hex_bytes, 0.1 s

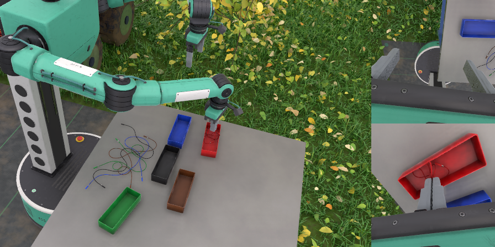R 200 1065 1092, 0 100 0, -50 0 -86, 1. L 110 876 1297, 0 100 0, -39 0 -92, 110. Camera 1137, 6 69 72, 100 -8 0

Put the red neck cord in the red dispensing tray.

82C87686C800800800FE6800800800800800800000
